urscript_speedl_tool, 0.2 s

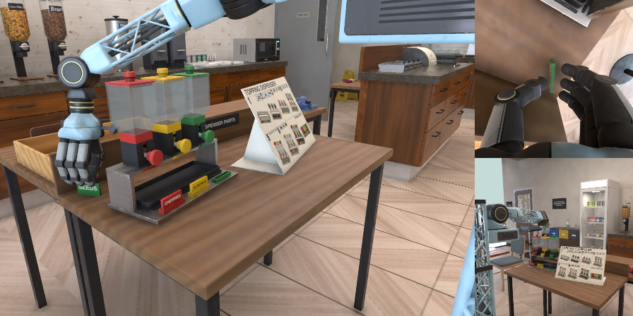R -420 352 875, -3 99 -14, -21 -14 -97, 24, tips 0 -25 176, 30 22 178, 0 22 178, -30 22 178. Base. Camera 409, 0 33 95, 100 1 0

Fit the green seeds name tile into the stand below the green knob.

speedl(in_tool([0.000, -0.005, 0.057, 0.00, 0.00, 0.00]), a=5)
rq_move(230)
set_thumb([0.000, 0.020, 0.000])
set_index([0.000, -0.022, -0.001])
set_middle([0.000, -0.022, -0.001])
set_ring([0.000, -0.022, -0.001])
set_base([0.000, 0.000, 0.00])
